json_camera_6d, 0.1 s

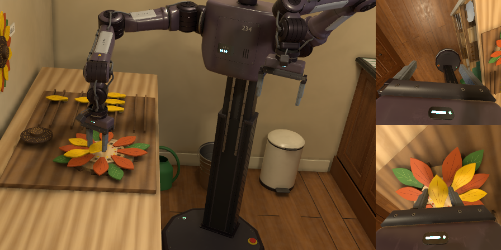R -325 73 1687, -10 88 47, -90 -28 33, 50. L 275 -87 1428, -10 88 46, -92 -25 29, 110. Base. Camera 980, 10 -88 -46
{"right": {"position": [-0.325, 0.073, 1.687], "rotation": [-0.416, 0.394, -0.820, -0.904, -0.278, 0.325], "gripper": 0.050}, "left": {"position": [0.275, -0.087, 1.428], "rotation": [-0.371, 0.401, -0.837, -0.923, -0.254, 0.288], "gripper": 0.110}, "base": [0.000, 0.000, 0.000]}

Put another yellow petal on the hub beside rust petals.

{"right": {"position": [-0.341, 0.092, 1.662], "rotation": [-0.335, 0.410, -0.849, -0.937, -0.244, 0.252], "gripper": 0.040}, "left": {"position": [0.276, -0.087, 1.428], "rotation": [-0.371, 0.400, -0.838, -0.923, -0.254, 0.288], "gripper": 0.110}, "base": [0.000, 0.000, 0.000]}
